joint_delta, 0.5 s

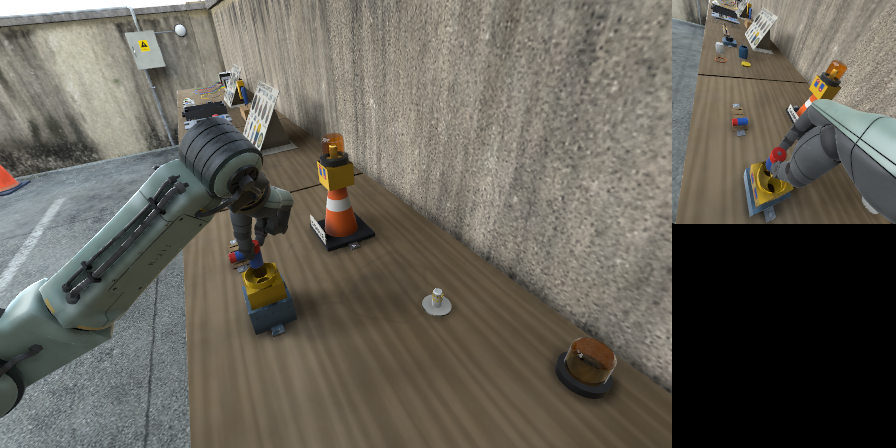R joints -14 13 110 36 -101 -26, 491 253 166, -23 13 -96, 50 87 0, 11, tips 19 34 149, 21 73 150, 8 54 76, -14 52 67. Torso joints 763. Base. Camera 559 -261 503, 14 84 -53, 97 -22 -9

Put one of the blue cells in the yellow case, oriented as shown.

R504483490502529477489t501512497i502488496m500499501r500500500
